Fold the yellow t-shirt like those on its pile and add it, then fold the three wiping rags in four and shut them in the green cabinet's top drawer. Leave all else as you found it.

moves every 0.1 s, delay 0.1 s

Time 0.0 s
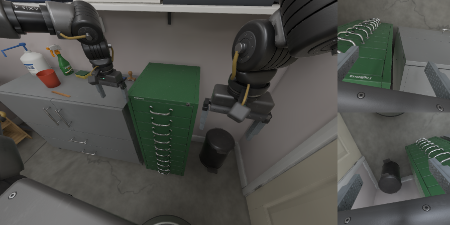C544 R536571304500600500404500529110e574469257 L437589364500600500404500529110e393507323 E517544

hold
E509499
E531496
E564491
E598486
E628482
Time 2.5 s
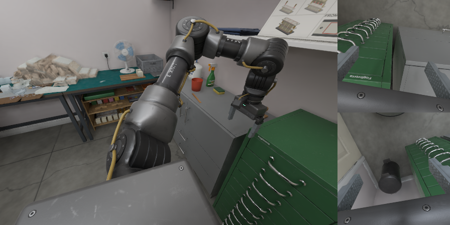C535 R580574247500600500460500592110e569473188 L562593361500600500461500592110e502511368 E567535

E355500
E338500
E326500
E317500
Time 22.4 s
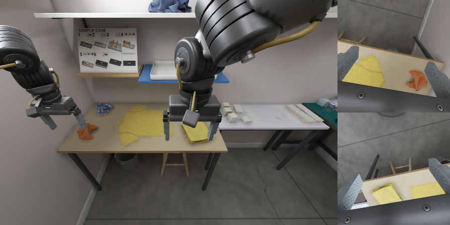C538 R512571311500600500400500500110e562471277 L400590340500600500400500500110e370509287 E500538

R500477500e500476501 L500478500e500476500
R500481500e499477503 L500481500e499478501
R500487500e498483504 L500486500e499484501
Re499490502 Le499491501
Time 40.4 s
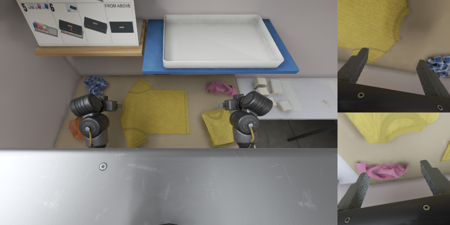C564 R575650335497588547401503489077e577640245 L424650332501588547400498506073e433641241 E500564

R473513488495480495472 L513514481494513504500e504500487
R473513488495480495500 L513514481494513503500
R474513489495480495500 L514513482494513503500e508499488
R474513489495481495500 L514513482494513503500e508499488
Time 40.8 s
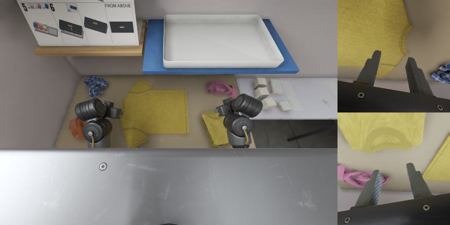C564 R566655330492591540407508463042e574641243 L429655325505592540403495523042e435641236 E500564

R474513489495481495500 L514513481494513504500e504499488
R475513488494481495500 L513513481494512503500e501499489
R475513488494480495500 L513513481493513503500e499499489
R475513489495480495500 L512513482494513503500e498499489
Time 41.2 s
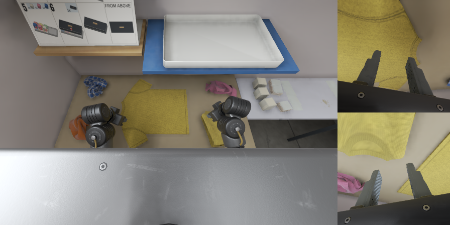C564 R556660326490595531420511441042e573641242 L434660318506595531408493539042e437641231 E500564

R475513489495480495500 L513513482494513504500e498499489
R475513489495481495500 L513513481494513504500e497499489
R475512488495481495500 L513513481493513503500e497498490
R475513488495481495500 L513513481494513503500e496498491
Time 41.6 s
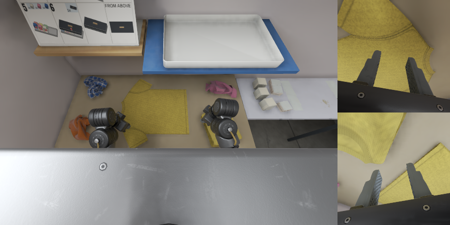C564 R545666321490597521441511420042e572641242 L440666310506598521418493557042e435640226 E500564

R475513489494480495500 L512513482494512503500
R475513489494480495500 L512513482494512503500
R476512489495481496500 L512513482493513503500
R476513488495481495500 L513513481493513503500
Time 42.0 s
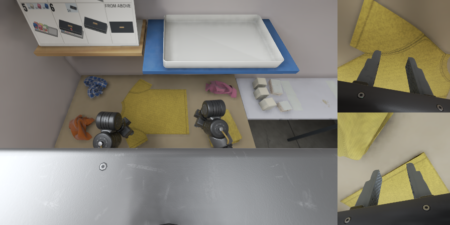C564 R536670317492599512464508407042e570641244 L444671303505599512428495570042e434640223 E500564

R476512489495481495500 L513512481494513503500
R476512489495480495500 L512512481494513503500
R476512489495480495500 L512513481494513503500
R477512489495481495500 L512512482494512503500
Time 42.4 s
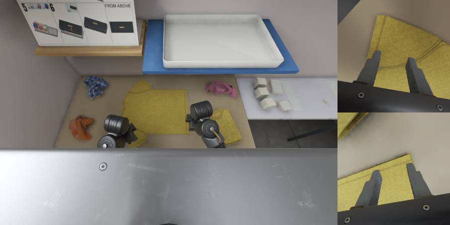C564 R528675313496600505486504401042e568641246 L448675297502600505440497580042e432640221 E500564

R484508493496487497500 L508509487496509502500
R493504497
L501501499
hold
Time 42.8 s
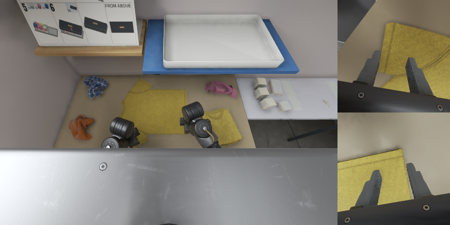C564 R523677311500600500501500400042e565641248 L451678293500600500448500586042e431639220 E500564

hold
hold
R501509502 L499509502500499500500
R503518503 L498518503
R504525504 L497525503
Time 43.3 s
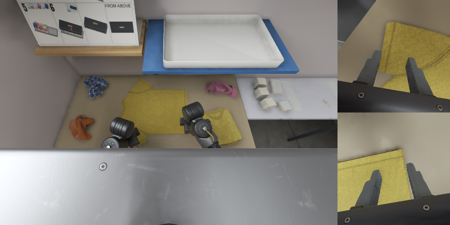C564 R523679311500600500501500400042e564641247 L451679294500600500448500585042e430639220 E500564

R504524505 L497524503500499500500
R503518503 L498518502
R502512501 L499511501
R501507500 L500506500
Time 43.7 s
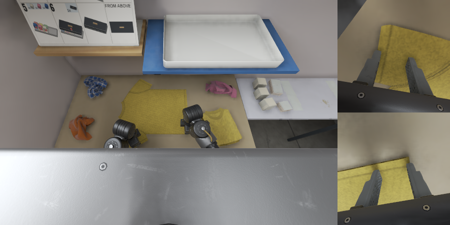C564 R525687313500600500500500400042e563641246 L450687294500600500447500585042e430639220 E500564

R500506500 L500505500
L500504500
hold
hold
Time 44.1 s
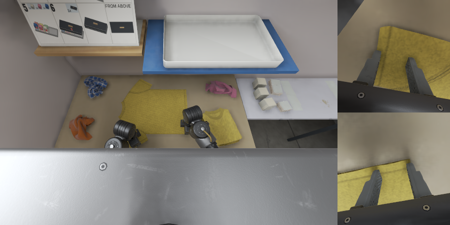C564 R525689313500600501500501400042e563641246 L450688295500600500447500585042e430639220 E500564

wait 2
R500503500499500500497 L500503500499500500497
R500502500 L500502500
hold
R500502499499500500497 L500502500500500501497
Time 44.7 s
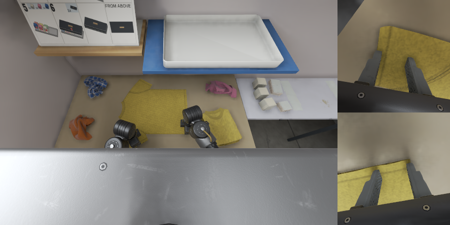C564 R525688313500600501500501400039e563641246 L450688295500600500447501585040e430639220 E500564

hold
R500502499500500500497 L500502499500500500497
hold
R501502499499500500497 L500502499500500500497
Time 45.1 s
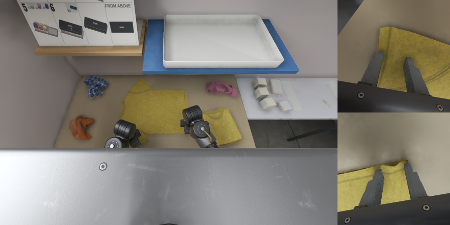C564 R525688313500600501500501400034e563641246 L450688295500600500447500585035e430639220 E500564

hold
R500502499499500500497 L500502500500500500497
hold
R500502499500500499497 L500502500500500500497
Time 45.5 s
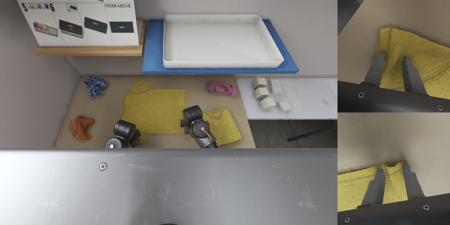C564 R525688313500600500500500400029e563641246 L450688295500600500447500585030e429639220 E500564

hold
R500502499499500500497 L500502500500500500497
hold
R500502499499500500497 L500502500499500500497
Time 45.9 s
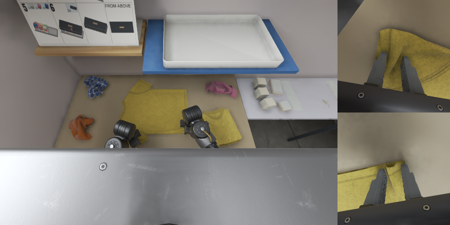C564 R525688313500600500500500400024e563641246 L450688295500600500447500585025e429639220 E500564

hold
R501502500500500500497 L500502500500500500497
L500502499500500500500
R501502499500500500497 L500502499500500500497
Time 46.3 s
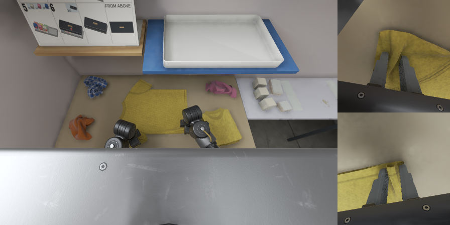C564 R525688313500600501501501400019e563641246 L450688295500600500447500585020e429639220 E500564

hold
R500502499499500500497 L500502500500500500497
hold
R500502499499500500497 L500502499500500500497
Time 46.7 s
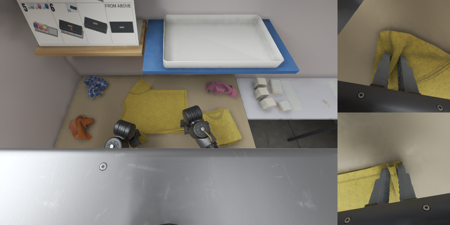C564 R525688313500600501501501400014e563641246 L450688295500600500447500585014e429639220 E500564

hold
R501502499500500500497 L500502499499500500497
hold
R500502499500500500497 L500502500499500500497
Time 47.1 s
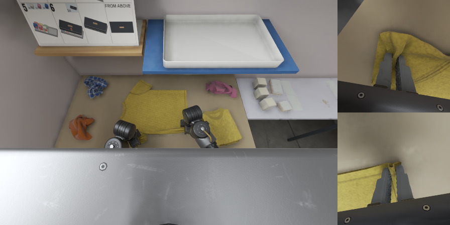C564 R525688313500600501501501400010e563641246 L450688295500600500447500585009e430639220 E500564

hold
hold
hold
hold
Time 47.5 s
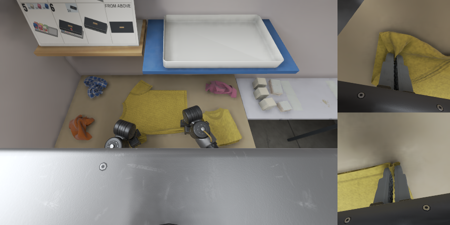C564 R525688313500600501501501400005e563641246 L450688295500600500447500585003e430639220 E500564

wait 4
R500498501 L500495504500502500500
R501495503 L500489508501505500500
R501492504 L500484513501506500500
R500492505500500500495 L500483513501507500500
R500491505 L500482515503507500500
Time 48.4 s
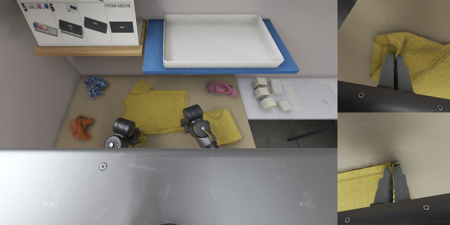C564 R525687314500600501501501400004e563641247 L450685297500600500451500587003e431640222 E500564

R500492506501500500500 L500482515504509501500
R500491507 L500481517505509501500
R500491507502500500500 L500481518505510501500
R500491508502500500500 L500481519506510501500
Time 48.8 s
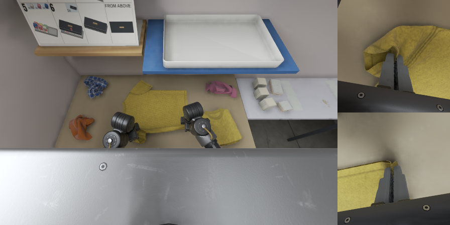C564 R525683316500600501501501400003e563641249 L450677304500600506462495592003e432641228 E500564

R501491507502500500500 L500480520508511501500
R501491508502500500500 L500481521508511501500
R501491508502500500500 L500481522508511501500
R500492509502500499500 L500483523508512502500
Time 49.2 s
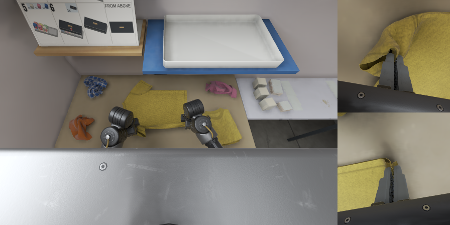C564 R525680319500600504501504400003e563641251 L450671310500599514473487595003e432641231 E500564

R500493509502500500500 L499484523507512503500
R500494509502500500500 L499487523505512503500
R500495509 L499490523503512503500
R501498509 L500496523501512503500
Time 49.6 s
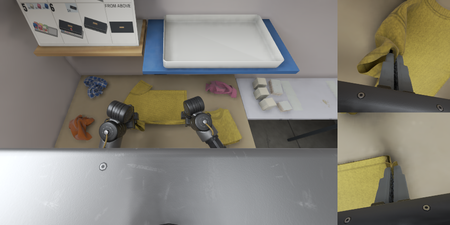C564 R525677322500600507501507400003e563640254 L450664320500597523491477597003e433641239 E500564

R501501509 L500503524499513503500
R501503509499500500500 L500508524497513502500
R500504509 L500511523495512502500
R500505508498500500500 L500513522494511502500
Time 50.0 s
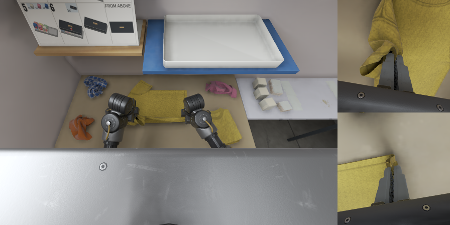C564 R525677326500600506501506400003e561640256 L450666329500598521508479597003e437641248 E500564

R500506508498500500500 L500514522493511502500
R500506508498500500500 L500516521492511502500
R500507508498500500500 L500517521492512502500
R500507508498500500500 L500517520493511501500
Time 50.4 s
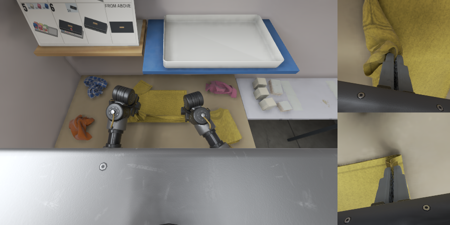C564 R525679328500600504501504400003e559639258 L450670336500599513521488597003e439640256 E500564

R500507508498500500500 L500517519494510501500
R500507507 L499517518495509500500
R501507506499500500500 L499516516496509501500
R501506505 L500515515497508500500
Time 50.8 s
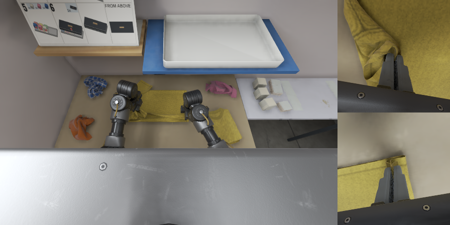C564 R525682332500600501501501400003e557639261 L449678344500600503535497594003e440637268 E500564

R500506505499500500500 L500514514498507500500
R500506504 L500514512498507500500
R500505504 L500512510499506500500
L499508506
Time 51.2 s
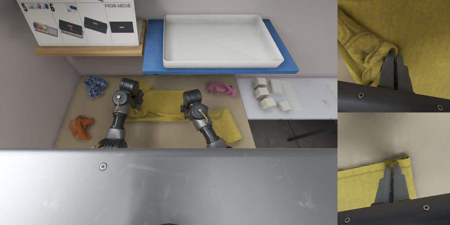C564 R525685333500600500501500400003e555638262 L450683349500600500544500590003e440635273 E500564

R500501501
L500500500
hold
hold
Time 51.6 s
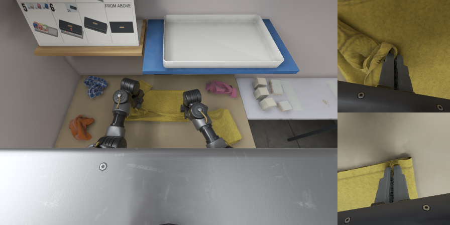C564 R525685334500600500501500400003e555638263 L449685350500600500546500589003e439634274 E500564

hold
hold
R500500501500500500523 L500500500500500500523
L500500501
R500500502 L501500502
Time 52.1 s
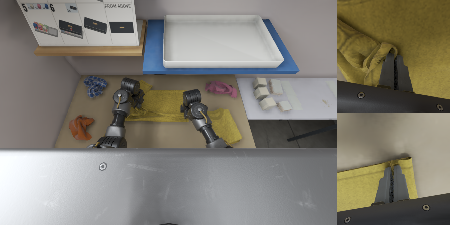C564 R525685334500600500501500400003e555638263 L449685350500600500546500589012e439634274 E500564

R500500502 L501500502
R500500504 L502500504
R500500505 L503500506
R500500507 L504500508
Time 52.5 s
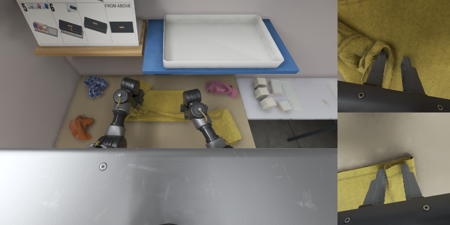C564 R525685335500600500501500400026e555638264 L450685351500600500546500589026e439634275 E500564

R500500507 L504501508
R500500507 L504501508
R500500507 L504500508
R500500509 L505499511
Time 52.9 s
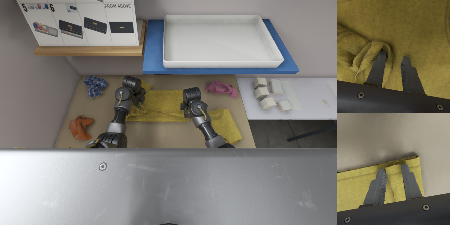C564 R525686337500600500501500400026e554637265 L451685354500600500546500589026e440633278 E500564

R500499511 L506499513
R500499512 L507499515
R500499512 L507498516
R500499512 L507498516
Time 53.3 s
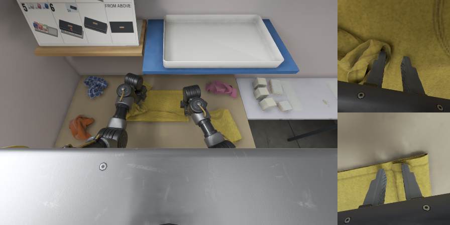C564 R525685341500600500501500400026e553636269 L453685358500600500546500589026e440630282 E500564

R500497511501500500500 L505497515501500500500
R502489511505500500500 L502489514506497500500
R505479511510500500500 L497479512512493499500
R507472510513500500500 L494472510516490499500
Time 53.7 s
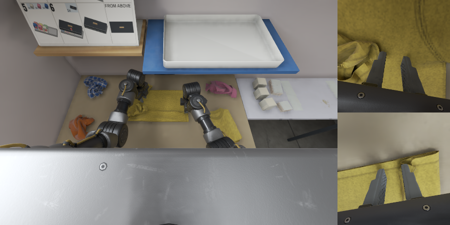C564 R525684345500600502501502400026e552635272 L455683364500600502545499589026e441628287 E500564

R507471508513500500500 L493472508515490499500
R504481505508500500500 L496481506510493499500
R502492503
L499499502501499500500
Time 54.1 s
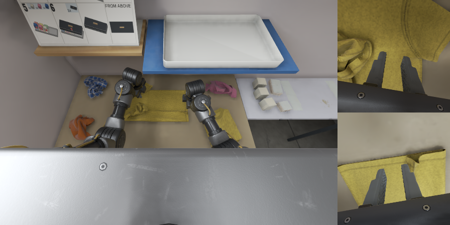C564 R528674349500599517501517401026e558636270 L453674368500598520534481592026e438631283 E500564

R500500501
L500500499
hold
hold
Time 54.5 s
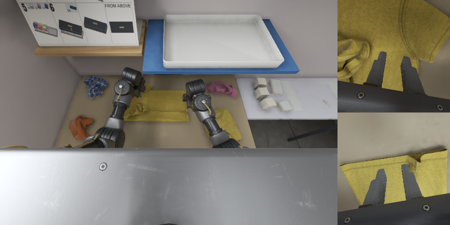C564 R528674349500599517500517401026e558636270 L453673368500598521533481592026e437631282 E500564

L499501485496503500510
L498502470492505500500
L497503459490507501500
L497502458490507501500
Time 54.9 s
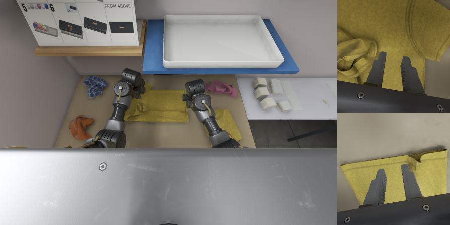C564 R528674349500599517501517401026e558636270 L453674363500599516536485592030e439632279 E500564

L497503457489507501500
L497504460489507501500
L498507470492506501500
L499510482496504500500
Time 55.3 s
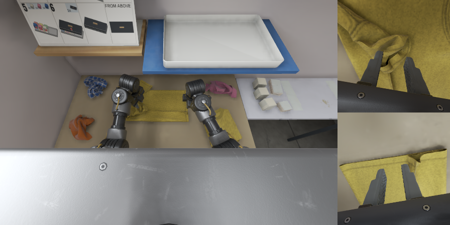C564 R528674349500599517501517401026e558636270 L451675346500600502546499589036e443636269 E500564

L500513490499503500500
L500514493
L500514495500502500500
L500514498
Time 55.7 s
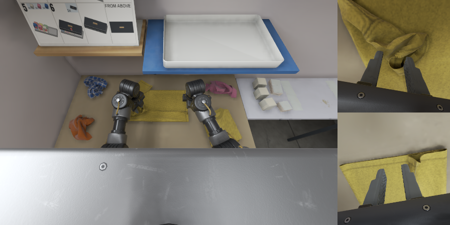C564 R528674349500599517501517401026e558636270 L451679342500600500549500587036e442637267 E500564

L500514500
L500514500
L500509500
hold
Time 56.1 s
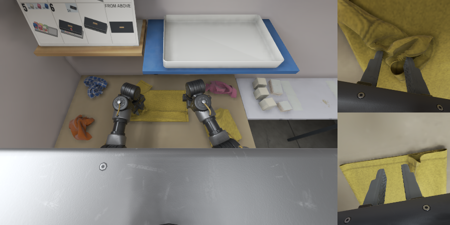C564 R528674349500599517501517401026e558636270 L451685341500600500550500587036e441637266 E500564

hold
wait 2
L500500500500500500494
hold
hold
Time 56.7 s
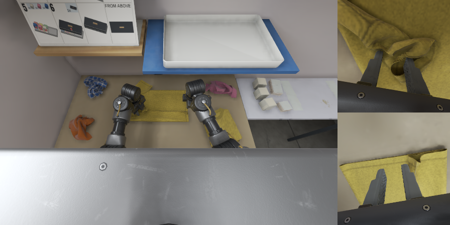C564 R528674349500599517501517401026e558636270 L451686341500600500549500587032e441637266 E500564

L500500500500500500494
hold
L500500500500500500494
hold
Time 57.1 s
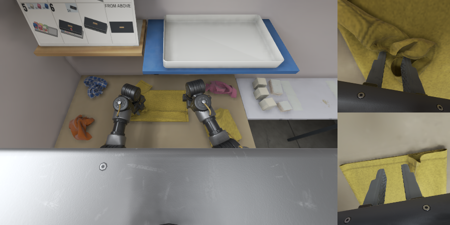C564 R528674349500599517501517401026e558636270 L451686341500600500549500587020e440637266 E500564

L500500500500500500494
hold
L500500500500500500495
hold
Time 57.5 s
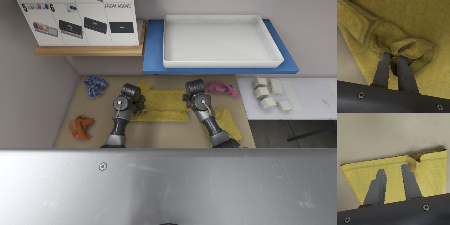C564 R528674349500599517501517401026e558636270 L451686341500600500549500587009e440637266 E500564

L500500500500500500497
hold
L500500500500500500497
hold
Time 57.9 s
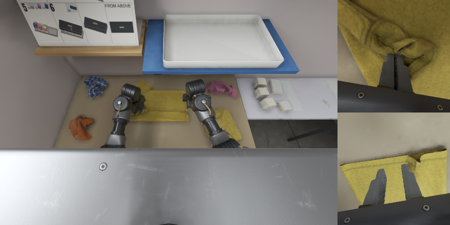C564 R528674349500599517501517401026e558636270 L451686341500600500549500587002e440637266 E500564

hold
L500500500500500500504
hold
hold
hold
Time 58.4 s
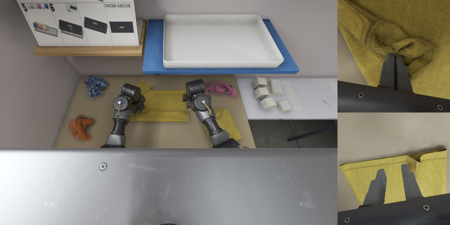C564 R528674349500599517501517401026e558636270 L451686342500600500549500587002e440637266 E500564

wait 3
L499496502
L498493505
L498490508
L498490508
L498490508
